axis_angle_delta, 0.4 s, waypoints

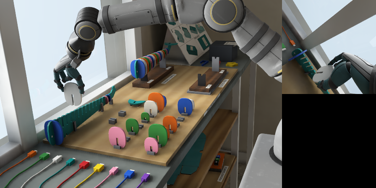R 653 74 142, -1 -24 -97, 100 -1 -1, 34, tips 13 7 105, 13 69 105, 5 37 53. Base. Camera 52 847 457, 42 -84 -34, -90 -43 -6

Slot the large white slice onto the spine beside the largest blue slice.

position: 1.6 6.1 -1.0; rotation: -0.68 -0.61 0.41 0.7; gripper: 1.9; thumb: 0.1 1.9 -0.2; index: 0.2 -1.9 -0.3; middle: 0.0 0.0 0.0
base: 0.0 0.0 0.0
